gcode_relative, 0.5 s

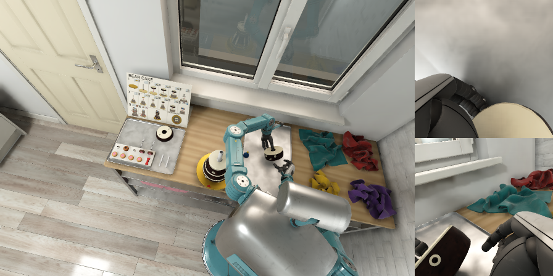R 484 149 70, 35 70 -63, 90 -44 1, 39, tips 15 10 124, 15 84 125, 7 44 74. L 529 243 45, -39 -80 -46, -20 -41 89, 38, tips 16 -20 124, 23 -74 125, 6 -73 125. Base. Camera -255 211 1263, 41 28 -87, 66 -75 7

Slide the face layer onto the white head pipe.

T1 G91 G1 X19.0 Y37.9 Z-32.1 A0.1 B-0.3 C0.4 S39.5
T2 G91 G1 X0.0 Y0.0 Z0.0 A0.0 B0.0 C0.0 S22.7
